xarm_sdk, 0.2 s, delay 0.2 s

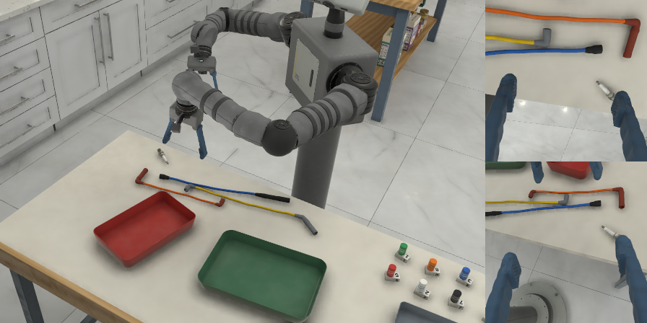R 456 -95 189, 26 70 -67, 92 -39 -5, 124. L 553 94 140, 1 -13 -99, 73 -67 10, 124. Camera 873 1451 1167, -29 -74 -61, -95 32 6
right.set_servo_cartesian([455.8, -95.2, 189.1, -175.9, -48.1, 63.8])
right.set_gripper_position(850)
left.set_servo_cartesian([553.1, 93.8, 140.4, 174.3, 5.0, 46.8])
left.set_gripper_position(850)

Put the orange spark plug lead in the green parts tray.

right.set_servo_cartesian([455.9, -95.3, 189.1, -175.9, -48.2, 63.8])
left.set_servo_cartesian([605.2, 140.6, 147.9, 176.8, -19.3, 43.6])
